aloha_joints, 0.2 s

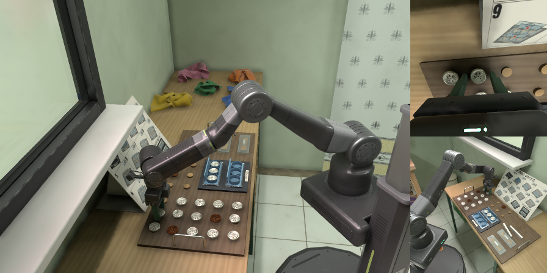R joints -77 67 47 0 66 21, 283 653 32, 0 0 -100, 82 -57 0, 52. Torso joints 434. Base. Camera -664 884 938, 77 -35 -53, -44 -90 -5
[-1.336, 1.165, 0.824, 0.001, 1.150, 0.375, 0.47, 0.434, 0.000, 0.000, 0.000]

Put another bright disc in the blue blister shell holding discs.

[-1.336, 1.166, 0.823, 0.001, 1.152, 0.375, 0.32, 0.434, 0.000, 0.000, 0.000]
